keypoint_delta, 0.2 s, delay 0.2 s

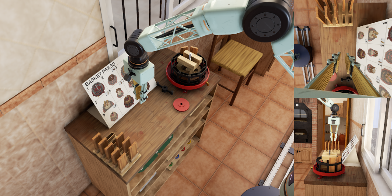R -40 972 783, 0 100 1, -65 0 76, 20. Camera 2051, -1 78 63, 100 1 0

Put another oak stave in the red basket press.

R450513414506499498494500499
